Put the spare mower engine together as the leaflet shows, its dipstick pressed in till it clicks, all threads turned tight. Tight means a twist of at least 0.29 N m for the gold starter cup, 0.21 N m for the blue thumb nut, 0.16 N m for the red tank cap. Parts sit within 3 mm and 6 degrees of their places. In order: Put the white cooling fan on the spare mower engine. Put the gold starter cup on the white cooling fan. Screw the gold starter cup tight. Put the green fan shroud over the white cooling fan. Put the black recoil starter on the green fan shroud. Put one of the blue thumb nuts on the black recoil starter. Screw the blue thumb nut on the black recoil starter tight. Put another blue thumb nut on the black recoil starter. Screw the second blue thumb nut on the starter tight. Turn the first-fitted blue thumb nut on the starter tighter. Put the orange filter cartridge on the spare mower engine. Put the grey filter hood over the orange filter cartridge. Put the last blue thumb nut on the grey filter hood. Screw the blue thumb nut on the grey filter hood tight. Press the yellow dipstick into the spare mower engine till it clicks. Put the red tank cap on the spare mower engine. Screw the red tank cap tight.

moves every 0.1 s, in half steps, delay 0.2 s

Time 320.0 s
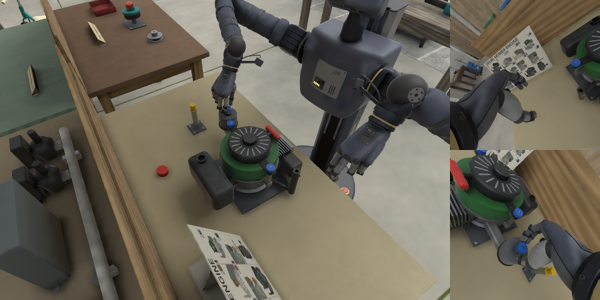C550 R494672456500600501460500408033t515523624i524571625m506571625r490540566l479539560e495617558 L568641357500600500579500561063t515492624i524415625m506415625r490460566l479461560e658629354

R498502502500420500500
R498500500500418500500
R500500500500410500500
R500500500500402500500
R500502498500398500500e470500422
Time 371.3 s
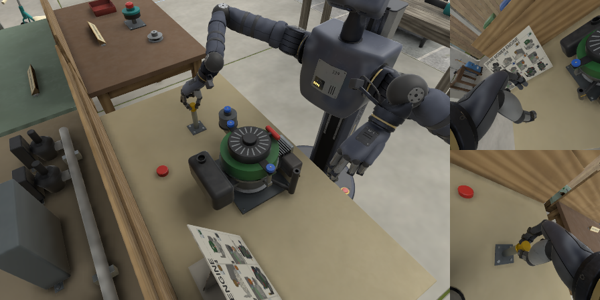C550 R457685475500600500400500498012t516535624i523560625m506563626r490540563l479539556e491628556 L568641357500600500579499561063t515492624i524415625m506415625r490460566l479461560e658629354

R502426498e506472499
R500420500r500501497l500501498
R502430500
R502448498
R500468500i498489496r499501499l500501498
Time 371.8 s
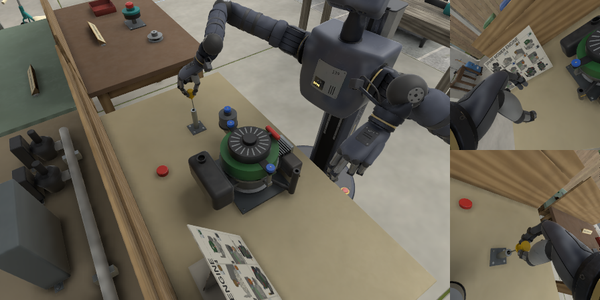C550 R457666475500600500400500498012t515535624i524559625m507563626r491540559l479540553e492622556 L568641357500600500579499561063t515492624i524415625m506415625r490460566l479461560e658629354

R498484500t503523491i498487495r499501499
hold
hold
Rt504523491r500501499
hold
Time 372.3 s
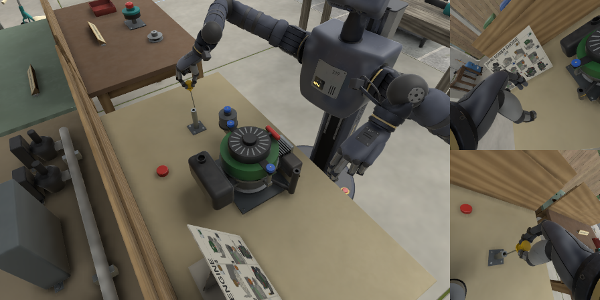C550 R457658475500600500400500498009t515535624i524559625m507559625r490541557l478541551e492620555 L568641357500600500579500561063t515492624i524415625m506415625r490460566l479461560e658629354

R504498499 L503500496
R516486486500494500500 L515500480500494500500
R531470468500488500500 L531500460500486500500
R546454453500484502500e498464471 L548500441500480500500
R557446444500480502500 L558500428500478500500
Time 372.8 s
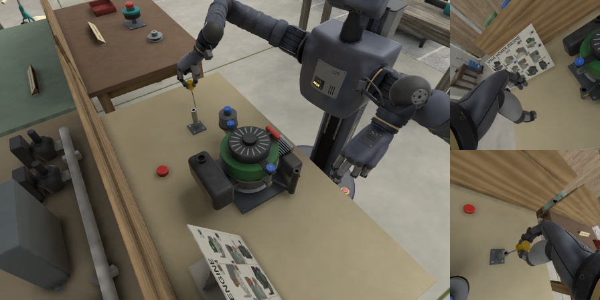C550 R459656473500600500400500495009t516535624i524559625m507559625r490542556l478541551e492619554 L571641354500600500577499564063t515492624i524415625m506415625r490460566l479461560e659630354

R560444441500480502500 L561500422500476500500
R560444443500480500500 L556500426500476500500
R558446442500478500500 L546500438500480500500
R560452441500478500500e506458450 L535500455498484500500
R563460437500480500500e508458449 L522500473498490500500
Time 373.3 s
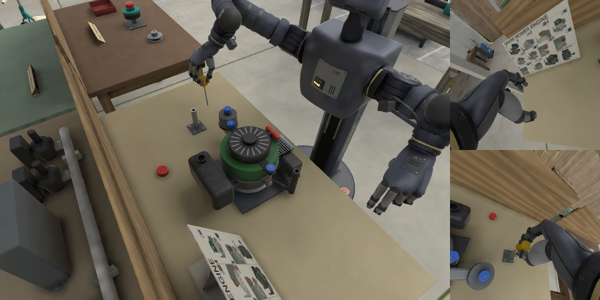C550 R475641457499600500403499476009t516535624i524559625m507559625r490542556l478541551e492609544 L586641334500600501562499579063t515492624i524415625m506415625r490460566l479461560e669634358

R565468435500480502500e509464445 L510500487
R565480435500478502500e507470442
R565486433500478500500e507474442
R569494432498478500500e510476437
R572498430498480502500m498489495r500501500e512480435
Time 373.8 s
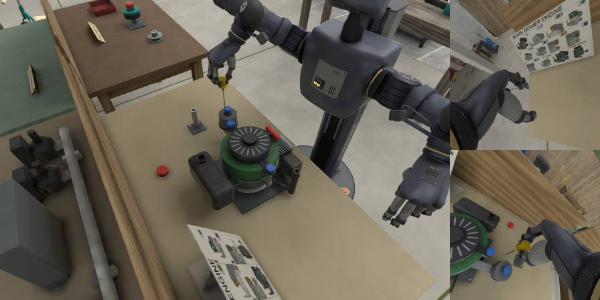C550 R493632440497600500410497457009t516535624i524559625m507559625r490542556l478541551e494598529 L590641329500600500557500582063t515492624i524415625m506415625r490460566l479461560e672635359

R570500430500480502500e515482431
R570500430500478500500e517484432
R570500430498478500500e519486432
R570498430498480500500e523488431
R572498430498478502500e527490429
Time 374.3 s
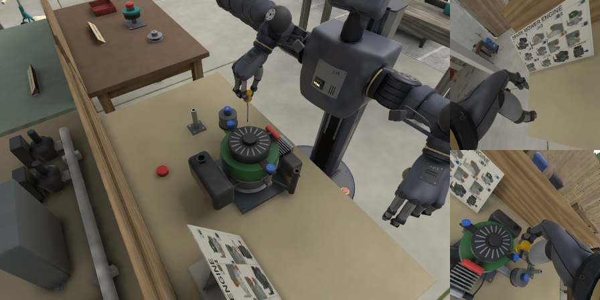C550 R513632420496600499421497439009t516535624i524559625m506558625r490543556l478541551e498592510 L590641329500600500557500582063t515492624i524415625m506415625r490460566l479461560e672635359

R572500430498478502500e529494432
R570502430498480500500t503524490i497486494m500491496e531496432
R569504432500480500500e535500433
R567514434498478502500e532506436
R562528439498478502500e525514441
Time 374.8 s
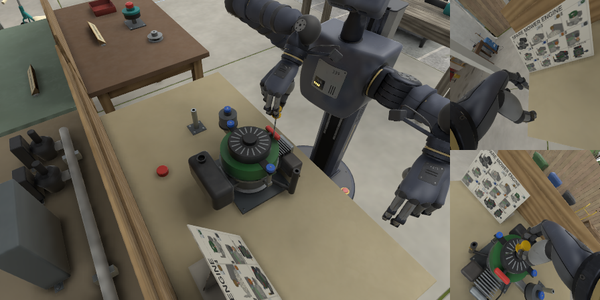C550 R533632401496600498434496425009t516535624i524560625m506558625r490543556l478541551e506590491 L590641329500600500557500582063t515492624i524415625m506415625r490460566l479461560e672635359

R555544446498480500500e519520446
R546558453498482500500e514526452
R531558468498486500500e508526465
R517552484498492500500
R507534495
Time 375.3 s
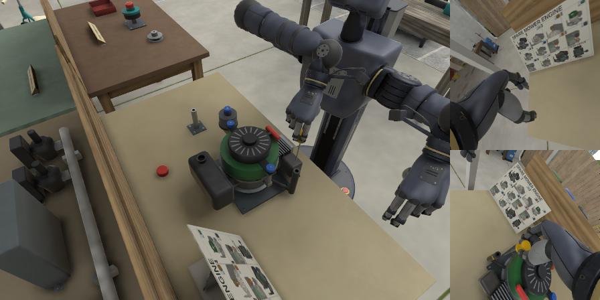C550 R549643385495600497450495414008t516535624i524560625m506558625r490543556l478541551e514594474 L590641329500600500557500582063t515492624i524415625m506415625r490460566l479461560e672635359

R500516500
R500506500
hold
hold
hold
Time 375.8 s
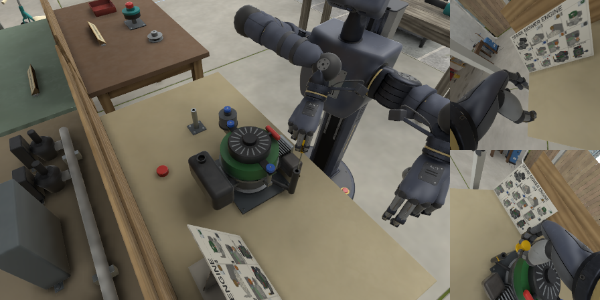C550 R550650384496600496452494413008t516535624i524560625m506558625r490543556l478541551e513598471 L590641329500600500557500582063t515492624i524415625m506415625r490460566l479461560e672635359

R500508502
R500518502
R498524502
R500526502
R500538502
R500548500e490530486
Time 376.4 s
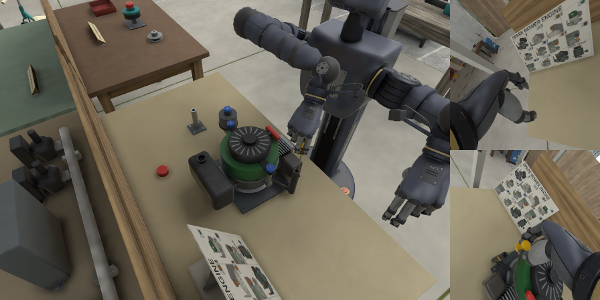C550 R550653384496600495452494413008t516535624i524560625m506558625r490543556l478541551e513599471 L590641329500600500557500582063t515492624i524415625m506415625r490460566l479461560e672635359

R500554500e481552481
R500558500e475572478
R500556500500500502500t502523491i497485494m500492497e477576480
R500554502e484562485
R500542502500500500500e491544491
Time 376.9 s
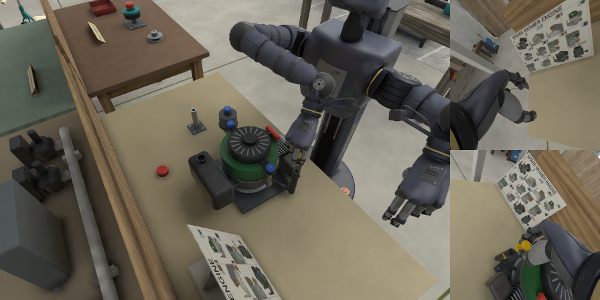C550 R550666384496600496452494413008t516535624i524560625m506558625r490543556l478541551e509611467 L590641329500600500557500582063t515492624i524415625m506415625r490460566l479461560e672635359

R500530500e493534495
R500524500e495530495
R500522500e494526497
R500524502e494528497
R500532500e495538495
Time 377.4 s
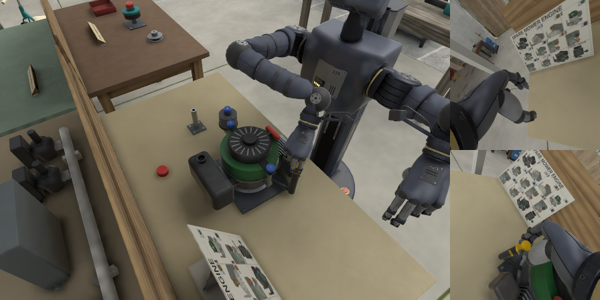C550 R550677384495600495452494413009t515535624i524559625m506558625r490543556l478541551e506623464 L590641329500600500557500582063t515492624i524415625m506415625r490460566l479461560e672635359

R500534500t503523490i498488495m500488494e494536497
R498534500e496530497
R498536500e501524494
hold
hold
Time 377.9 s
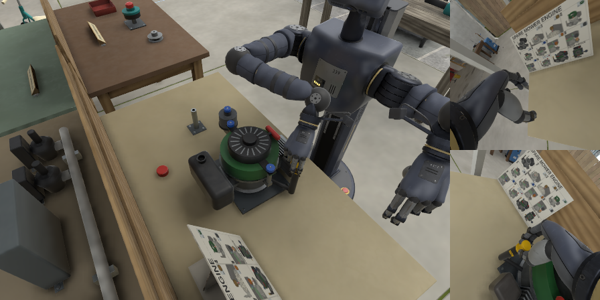C550 R550677384495600493451492413009t515535623i524559625m507558625r490543556l478541551e505629464 L591640330500600500557500582063t515492624i524415625m506415625r490460566l479461560e672635359

hold
R500526500
R500516500
R500508500
R500500500
R500496500
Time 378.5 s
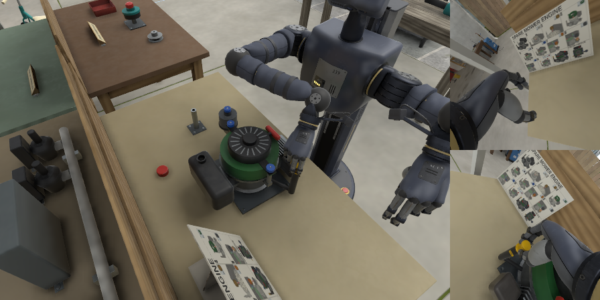C550 R550677384495600494451492413009t516535623i524559624m507558625r490543556l478541551e505629464 L590641330500600500557500582063t515492624i524415625m506415625r490460566l479461560e672635359

R500494500
hold
hold
R500496500
R500498500
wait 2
Rt501512496i499494498m499494497
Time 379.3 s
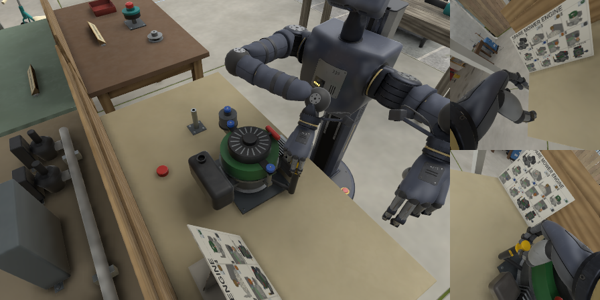C550 R550677384495600496452494413009t516535623i525560625m507558625r490543556l478541551e505629463 L590641329500600500557500582063t515492624i524415625m506415625r490460566l479461560e672635359

Rt500501500i500499500m500499500
Rt500498500i500502500m500502500
Rt500498500i500503500m501503500
Rt500497500i500504500m500504500
Rt500493500i500508500m500510500r500499502l500499501
Rt500488500i499511500m500513500r500498504l500498505
Rm500511500r500499503
Rr500499506
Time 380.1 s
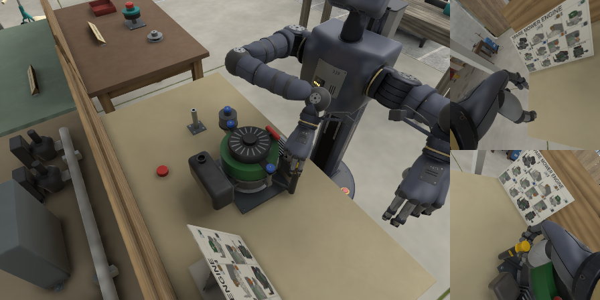C550 R550677384495600496452494413023t516528624i525567625m507566625r490542557l478541551e505629464 L590641329500600500557500582063t515492624i524415625m506415625r490460566l479461560e672635359

Rt499497500m499502500
Rr500499505l501500502
Rr500500502
Rr500500502
Rl500500502
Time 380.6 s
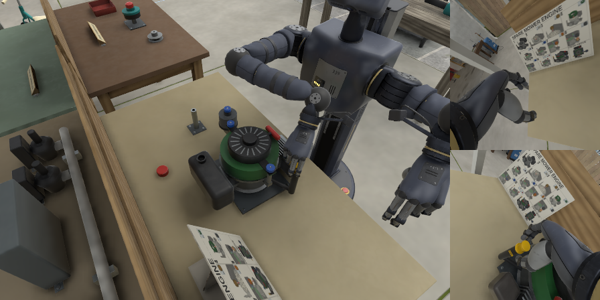C550 R550677384495600496452494413040t515519624i524574625m506575625r490540565l479539557e505629464 L590641329500600500557500582063t515492624i524415625m506415625r490460566l479461560e672635359

hold
Rl500500502
hold
R500490500
R500472500
R500452500
R500438502e509446507
R500438500e512432512
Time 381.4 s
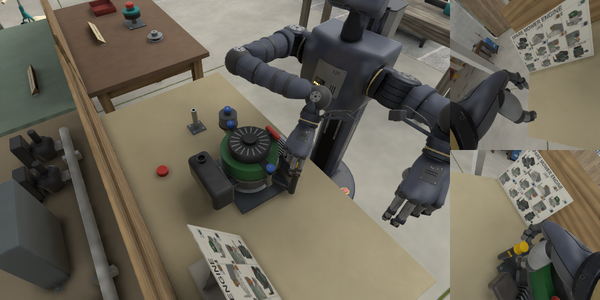C550 R550674384495600495452494413040t515519624i524574625m506575625r490541566l479539560e505627464 L590641329500600500557500582063t515492624i524415625m506415625r490460566l479461560e672635359

R502448500
R500464500
R498482500
R500494502
R500498502
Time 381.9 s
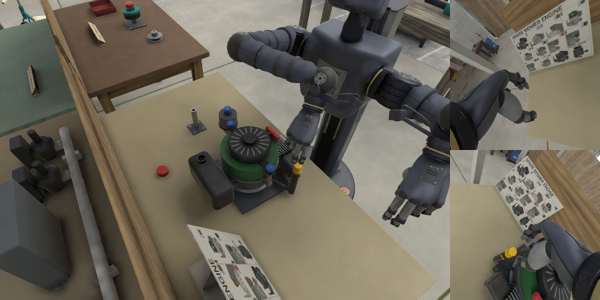C550 R550660384495600496452494413040t515519624i524574625m506575625r490541566l479539560e507616466 L590641329500600500557500582063t515492624i524415625m506415625r490460566l479461560e672635359

hold
R500500500
hold
B504500500
B515500500
B529500501
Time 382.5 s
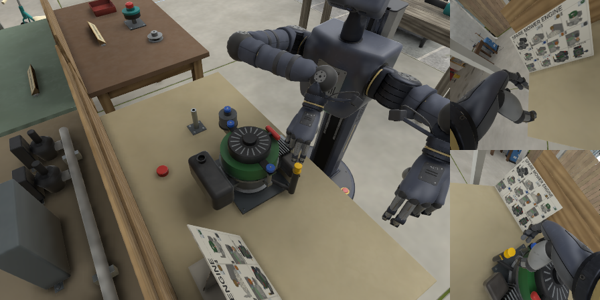C550 R550659384495600496452494413040t515519624i524574625m506575625r490541566l479539560e507616466 L590641329500600500557500582063t515492624i524415625m506415625r490460566l479461560e672635359

B542500501
B551500501
B556500501
B555500502
B549500501
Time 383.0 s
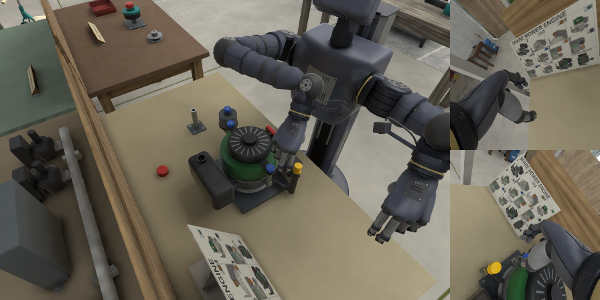C550 R536659373495600496452494413040t515519624i524574625m506575625r490541566l479539560e493616455 L576641318500600500557500582063t515492624i524415625m506415625r490460566l479461560e658635348

B540500501
B527500501
B511500500
hold
hold
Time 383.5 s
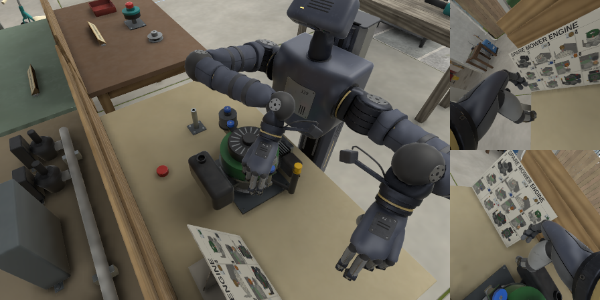C550 R517659357496600496452494412040t515519624i524574625m506575625r490541566l479539560e474616439 L557641302500600501557499582063t515492624i524415625m506415625r490460566l479461560e639635333

hold
hold
hold
hold
hold
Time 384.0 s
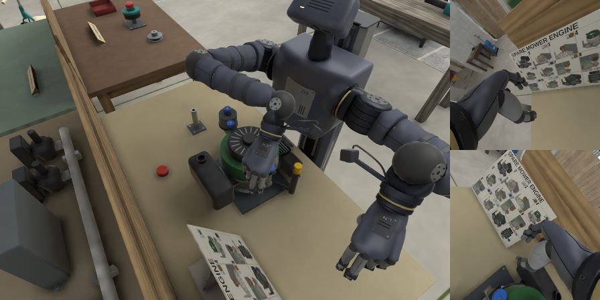C550 R517659358495600496452494413040t515519624i524574625m506575625r490541566l479539560e474616439 L558641303500600500557500582063t515492624i524415625m506415625r490460566l479461560e639635333

hold
hold
R477498515t500496500i500505500m500504500
R453492531t500490500i500511500m500510500
R430488544500500498500
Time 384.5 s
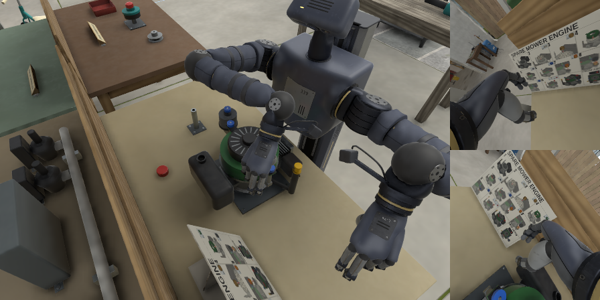C550 R517659358495600496452494413040t515519624i524574625m506575625r490541566l479539560e474616439 L557641303500600500557500582063t515492624i524415625m506415625r490460566l479461560e639635333

R417488552
R413488553502500498500e451504579
R415488553e457504582
R417488554e461510581
R415490553e465514582
